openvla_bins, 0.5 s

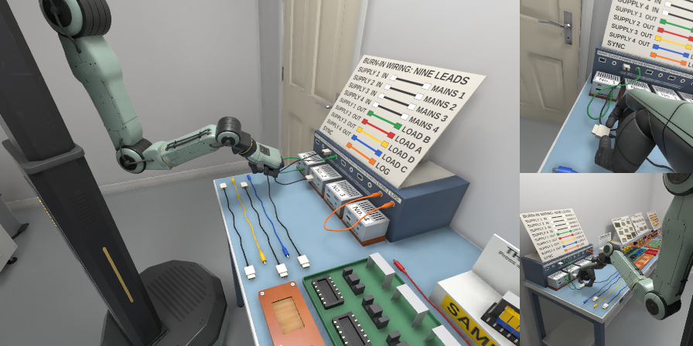R 25 -1 936, -2 61 79, 100 -5 7, 7, tips 23 37 128, 24 74 131, 8 52 84, -13 49 74. Base. Camera 547, -4 -85 -53

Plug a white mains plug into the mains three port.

161 101 95 131 192 165 0 129 130 127 129 126 127 128 128 127 128 129 126 128 128 128
